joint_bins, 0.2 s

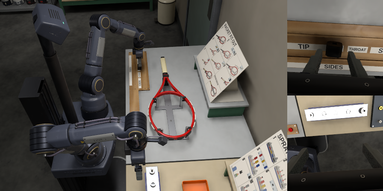R joints -46 -14 -43 88 -30 102 -3, 307 -386 346, 0 0 -100, 0 -100 0, 110. L joints 56 23 11 90 -22 54 -37, 342 558 62, 0 0 -100, -4 -100 0, 50. Torso joints 522. Base. Camera 322 -901 1231, 2 70 -72, 100 -5 -3

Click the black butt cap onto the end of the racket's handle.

128 128 128 128 128 128 128 255 129 129 128 128 128 127 122 117 128 128 128 128
